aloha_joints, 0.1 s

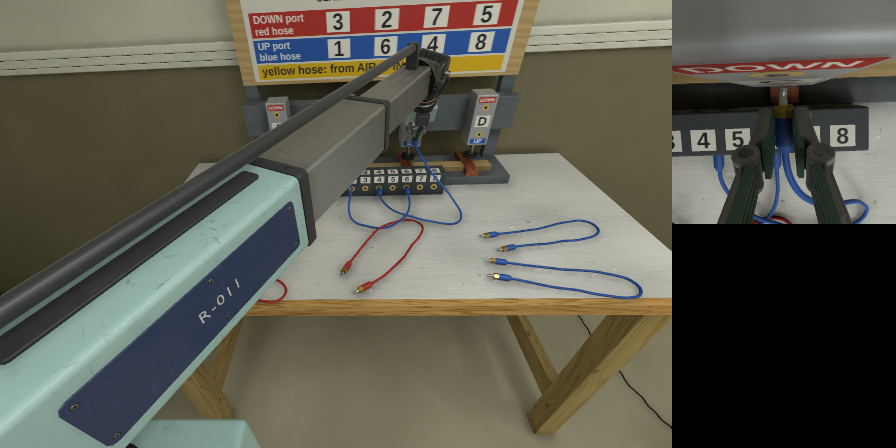R joints 29 92 209 209 12 -70 -30, 913 -429 173, 42 -1 -91, -1 -100 0, 13. Torso joints 715. Base. Camera 27 -236 563, 78 4 -62, 2 -100 -5
[0.508, 1.599, 0.209, 0.209, 0.212, -1.220, -0.532, 0.13, 0.715, 0.000, 0.000, 0.000]

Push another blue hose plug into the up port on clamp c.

[0.502, 1.598, 0.215, 0.215, 0.209, -1.217, -0.526, 0.00, 0.715, 0.000, 0.000, 0.000]
